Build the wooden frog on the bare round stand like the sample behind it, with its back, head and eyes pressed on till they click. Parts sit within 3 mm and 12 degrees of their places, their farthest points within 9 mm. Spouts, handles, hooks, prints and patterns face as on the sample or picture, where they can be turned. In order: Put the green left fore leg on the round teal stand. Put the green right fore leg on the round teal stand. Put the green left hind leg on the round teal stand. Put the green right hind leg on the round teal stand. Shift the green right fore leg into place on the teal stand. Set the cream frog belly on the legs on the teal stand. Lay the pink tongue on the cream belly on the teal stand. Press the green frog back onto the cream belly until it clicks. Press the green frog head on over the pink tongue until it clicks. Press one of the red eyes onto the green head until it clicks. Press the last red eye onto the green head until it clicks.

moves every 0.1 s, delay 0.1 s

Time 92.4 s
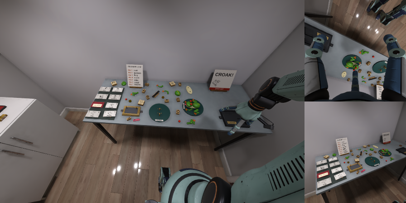C552 R611628314500600500401500511142t500418647i571541647m429541647e569510261

hold
B503502501
B512508502
B525515503
B536522505
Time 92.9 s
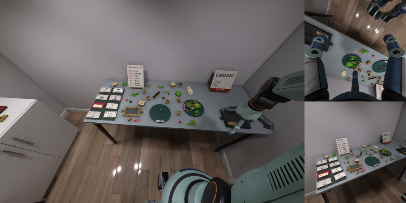C552 R611627314500600500401500511142t500418647i571541647m429541647e568511261

B544527507
B549530508
B550531508
B549531508
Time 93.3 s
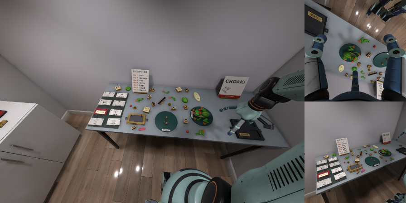C552 R611628314500600500401500511142t500418647i571541647m429541647e570510258

B545528507
B537523505
B527517504
B516510503
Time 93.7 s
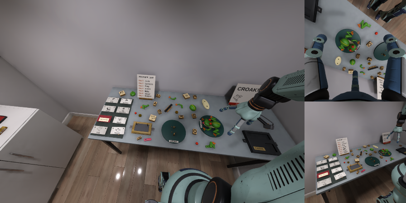C552 R611628313500600500401500511142t500418647i571541647m429541647e570510258

hold
hold
hold
hold
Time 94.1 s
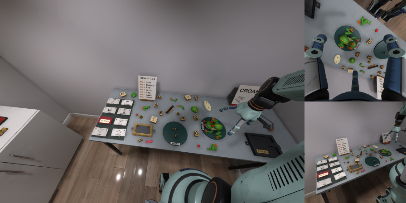C552 R611628314500600500401500511142t500418647i571541647m429541647e568510262

hold
hold
hold
hold
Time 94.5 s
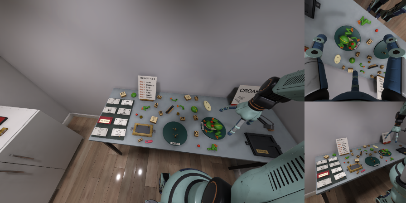C552 R611628314500600500401500511142t500418647i571541647m429541647e569510261

R495500507t500509500i492495500m508495500
R488500516500503500500t500512500i490494500m510494500
R480500526500511500500t500511500i491495500m509495500
R474500534500519500500t500508499i491495499m509495499
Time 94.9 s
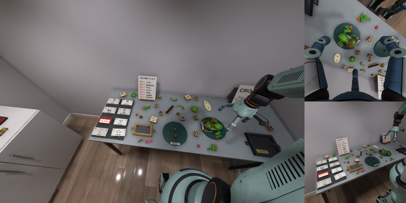C552 R608628318500600500401500515127t500428647i562536647m438536647e568511262

R470500541500526500500t500506500i491495500m509495500
R468500543501531500500t500505500i491495500m509495500
R468500543501533500500t500506500i490494500m510494500
R468500543501533501500t500507500i490494500m510494500
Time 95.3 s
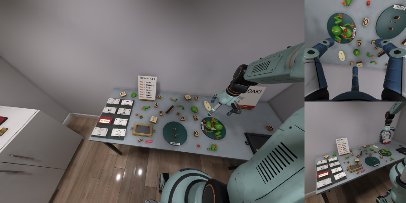C552 R595627336501600500416501554106t500436647i551530647m449530647e566514271

R467500544501534501500t500508500i490494500m510494500
R467500544501534501500t500508500i490494500m510494500
R468500543501533501500t500508500i490494500m510494500
R468500543500533501500t500508500i489494500m511494500
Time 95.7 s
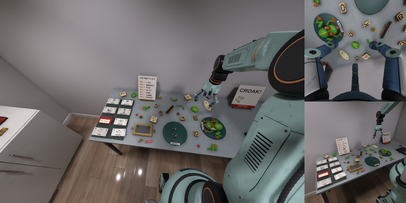C552 R580627355500600500452500588080t500446647i539522647m461522647e563519282

R467500544500534500500t500509500i489494500m511494500
R467501544501534500500t500512500i490494500m510494500
R468501543501533500500t500512500i495497500m505497500
R468502543501534501500t500512500i496498500m504498500
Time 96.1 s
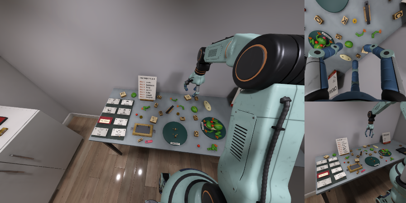C552 R566627375500600499501501600053t500459647i527515647m473515647e558528295

R470512540501534501500t500503499i497499499m503499499
R474525535501534500500t500507498i489494496m511494496
R481539526501533500500t500505500i499500500m501500500
R486548519501533500500t500503501i502501501m498501501
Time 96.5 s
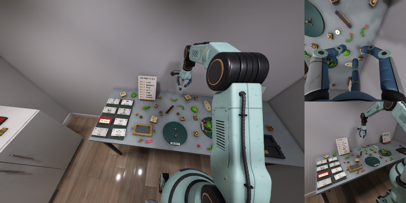C552 R554635391500600499550501587036t500469646i520512645m480512645e553542308

R492551512501533500500t500500501i502501501m498501501
R495553508501533500500t500501500i502501500m498501500
R497550504501530500500t500502500i502501500m498501500
R498545502501526500500
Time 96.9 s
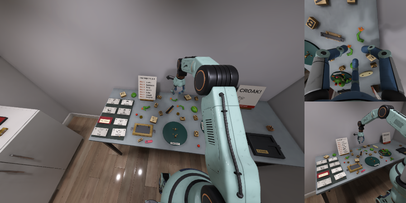C552 R550658396500600499585500552039t500471647i523513646m477513646e550557317

R500538501501519500500
R500533500501511500500
R500524500500505500500
R500515500
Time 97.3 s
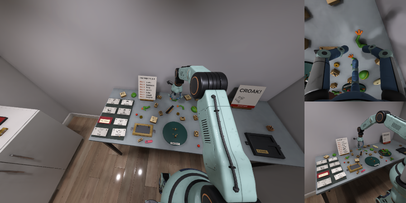C552 R550674397500600500596500530040t500472647i524514646m476514646e550567321

R500507500
hold
hold
hold
Rt500512500i502501500m507496501
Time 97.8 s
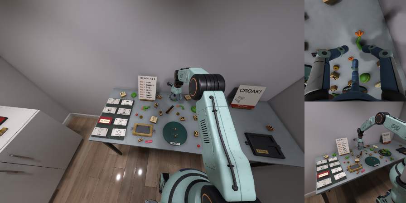C552 R550676397500600500596500529040t500472647i524514646m476514646e550570322

hold
Rm508495501
Rm507496499
Rt500501500
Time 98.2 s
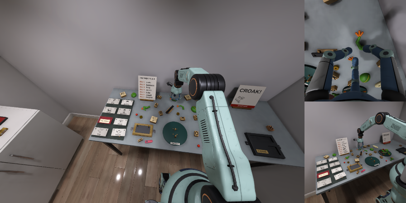C552 R550676397500600500596500529029t500483647i526515646m482511648e550569322

hold
hold
hold
hold
R502509501
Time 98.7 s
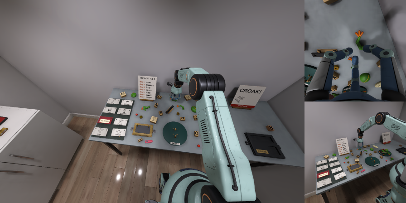C552 R550676397500600500596500529025t500484647i526515646m487508646e550569322

R504518501
R504521501
R502520501501501500500
R500515500
